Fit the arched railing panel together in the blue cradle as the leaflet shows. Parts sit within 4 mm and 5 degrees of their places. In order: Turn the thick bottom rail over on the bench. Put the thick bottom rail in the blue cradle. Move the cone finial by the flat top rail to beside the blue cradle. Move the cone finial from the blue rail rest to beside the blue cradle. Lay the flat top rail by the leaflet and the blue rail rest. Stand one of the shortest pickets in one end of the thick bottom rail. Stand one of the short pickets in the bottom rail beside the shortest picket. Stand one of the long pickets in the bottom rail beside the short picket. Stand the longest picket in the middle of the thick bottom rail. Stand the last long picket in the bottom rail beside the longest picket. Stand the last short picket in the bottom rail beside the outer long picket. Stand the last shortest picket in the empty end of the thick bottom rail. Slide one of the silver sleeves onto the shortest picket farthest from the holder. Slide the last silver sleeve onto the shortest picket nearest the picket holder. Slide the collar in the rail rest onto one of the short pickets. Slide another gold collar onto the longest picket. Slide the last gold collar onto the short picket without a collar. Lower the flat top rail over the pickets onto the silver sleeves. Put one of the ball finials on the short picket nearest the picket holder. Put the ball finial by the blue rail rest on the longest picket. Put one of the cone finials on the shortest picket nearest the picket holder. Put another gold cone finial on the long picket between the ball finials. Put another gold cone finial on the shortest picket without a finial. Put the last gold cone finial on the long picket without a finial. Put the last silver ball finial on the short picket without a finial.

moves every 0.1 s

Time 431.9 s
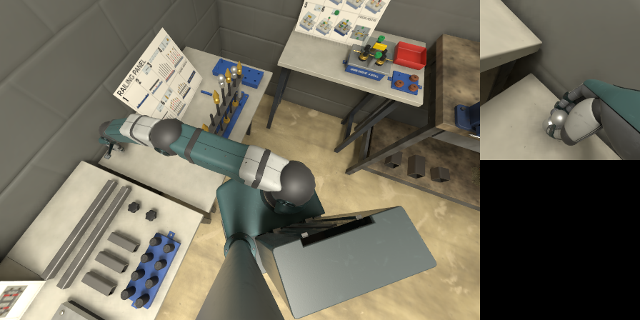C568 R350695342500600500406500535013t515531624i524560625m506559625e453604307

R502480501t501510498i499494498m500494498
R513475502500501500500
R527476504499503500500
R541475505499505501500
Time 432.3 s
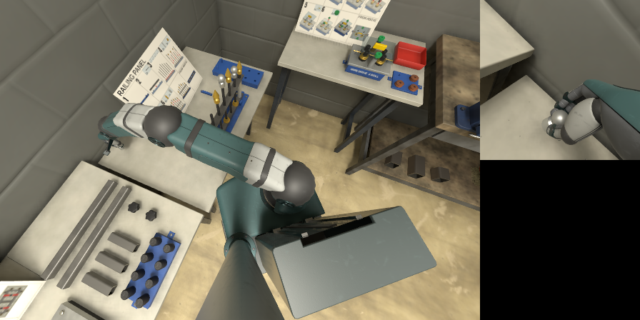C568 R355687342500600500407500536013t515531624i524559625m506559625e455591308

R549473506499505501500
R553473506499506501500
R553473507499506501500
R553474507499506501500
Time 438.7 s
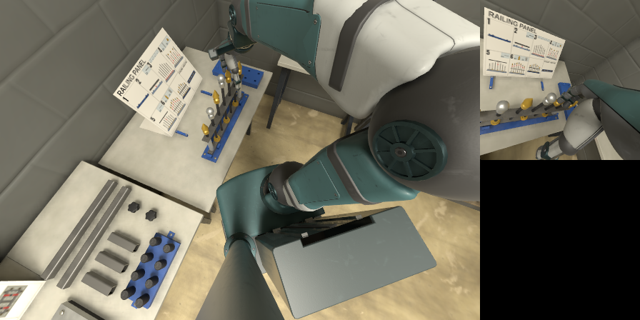C568 R495605365506599486464515592083t515498624i524596625m507596625e537526268

R545484518491514497500
R536488514493511498500
R523493508496506499500
hold
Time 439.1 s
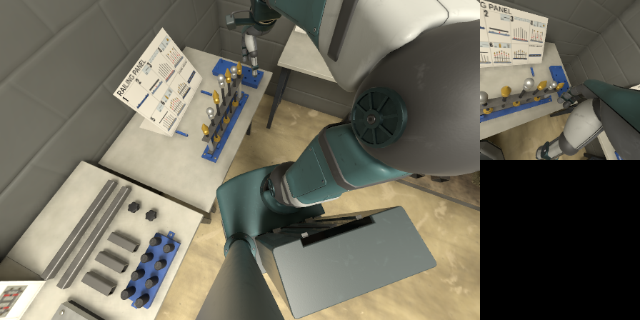C568 R508599370505597475480525595083t515498624i524596625m507596625e534525272

hold
hold
R502501501500500500500
hold
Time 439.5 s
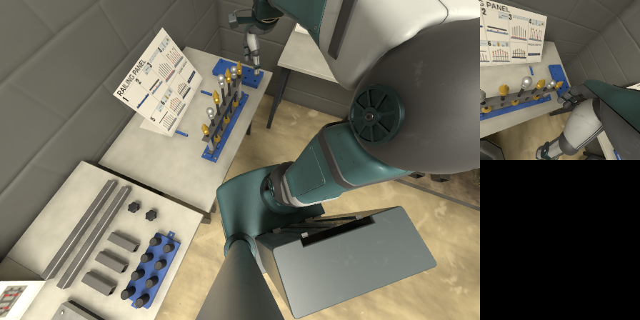C568 R509599370505597475480526595083t515498624i524596625m507596625e534525272

hold
R502501501
hold
hold
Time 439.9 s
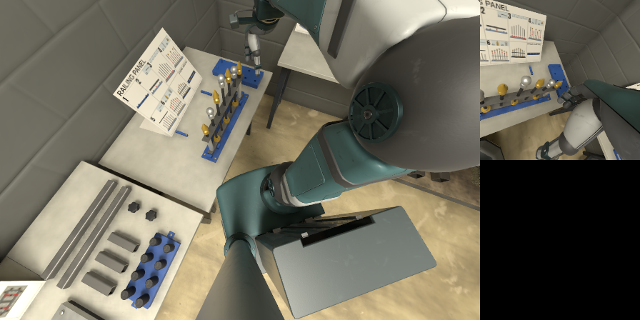C568 R510600371505597475480526595083t515498624i524596625m507596625e534525272

hold
hold
hold
hold
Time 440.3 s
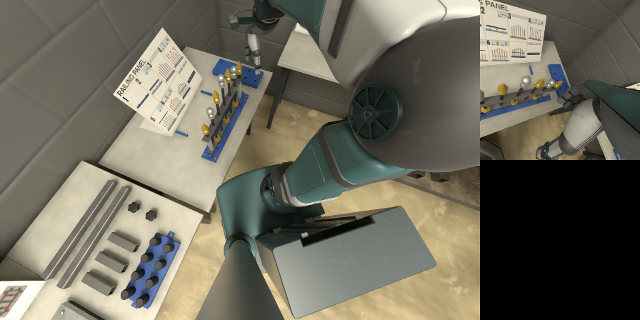C568 R510600371506597475480526595083t515498624i524596625m507596625e534525272

hold
hold
hold
hold
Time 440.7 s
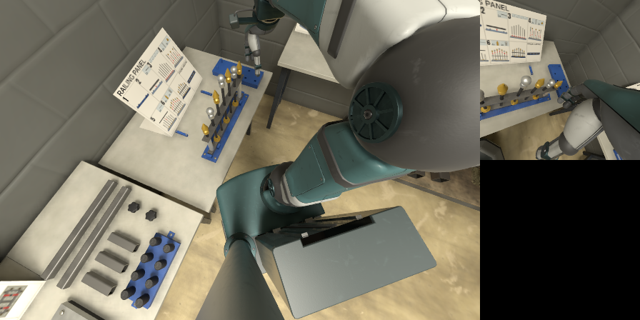C568 R510600371506597475480526595083t515498624i524596625m507596625e534525272

done
